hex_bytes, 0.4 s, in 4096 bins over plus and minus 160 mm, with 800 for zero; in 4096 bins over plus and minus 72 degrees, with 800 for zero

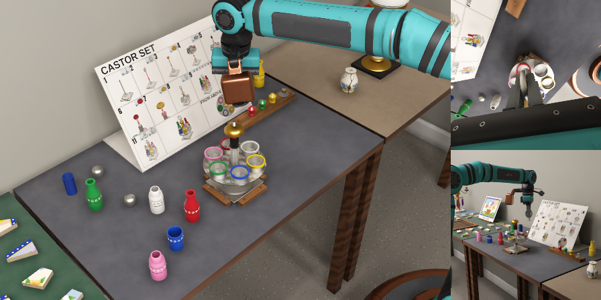R 11 783 1099, 0 100 1, 100 0 -6, 8. Camera 1009, -1 66 75, 100 2 0

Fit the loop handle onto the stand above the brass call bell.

4FB7AC70C7F38016D0FFF
